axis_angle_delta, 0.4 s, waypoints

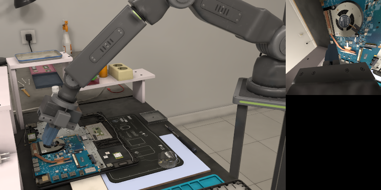R 534 331 79, 36 35 -87, -61 -61 -50, 0. Camera 42 901 477, 34 -87 -36, -93 -36 0

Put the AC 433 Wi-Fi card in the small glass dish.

position: 6.1 1.7 -1.9; rotation: 0.75 -0.66 0.02 6.0
